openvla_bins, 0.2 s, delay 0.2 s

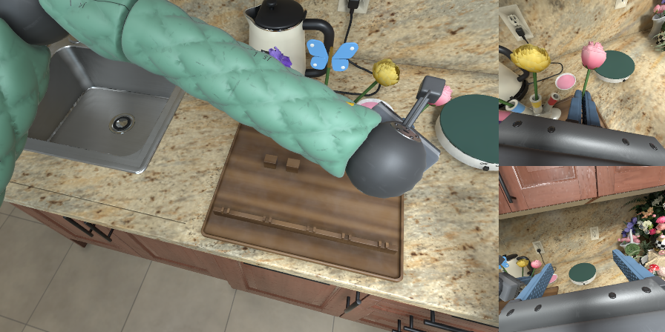R 437 53 261, 35 -77 54, 93 22 -29, 110. L 264 -66 536, 51 -28 81, 69 69 -20, 4. Camera 631, -7 -53 -84

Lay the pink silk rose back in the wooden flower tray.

128 128 128 128 128 128 255 115 138 132 100 132 122 15
